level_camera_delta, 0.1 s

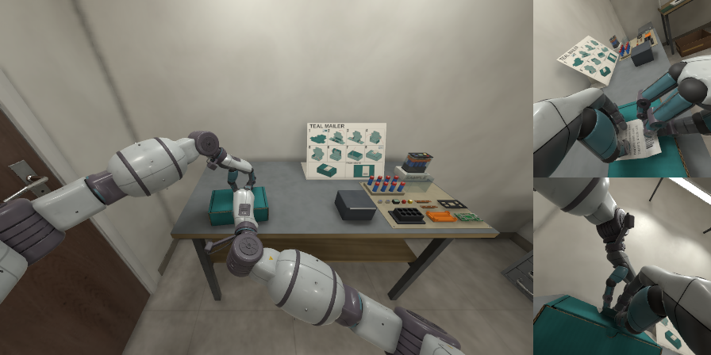R -91 455 513, -9 57 81, 7 -81 58, 1, tips 22 47 153, 32 66 154, 6 70 155. L -101 462 588, -1 100 -1, -89 -1 -46, 21, tips 21 -38 153, 30 -79 154, 6 -79 154. Base. Head 0 34. Camera 558, 0 56 83, 100 0 0

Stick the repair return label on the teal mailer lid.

R500501501500500500519t499488500i499512501m500509500 L500511500500500499502t501502501i500500500m500500500 B500500500 E499500
